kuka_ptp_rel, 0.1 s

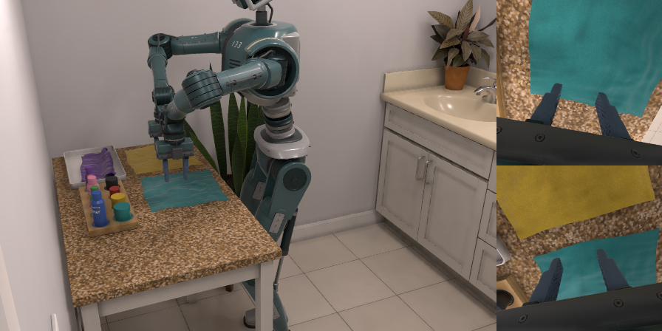R joints 88 14 -112 104 -98 70 -5, 367 -5 86, 1 -1 -100, -99 -12 -1, 49. L joints 97 47 -125 124 74 -63 -2, 346 189 83, 2 1 -100, -99 -14 -2, 49. Torso joints 463. Base. Camera 390 1714 785, -16 -90 -40, -98 18 -1

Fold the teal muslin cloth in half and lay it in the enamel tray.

R: PTP_REL {A1 -0.63, A2 -1.04, A3 -0.32, A4 -0.20, A5 -0.70, A6 -0.22, A7 1.12}
L: PTP_REL {A1 -1.81, A2 1.88, A3 0.87, A4 0.30, A5 -1.09, A6 -0.34, A7 -0.93}
SET_torso({t1 0.8})
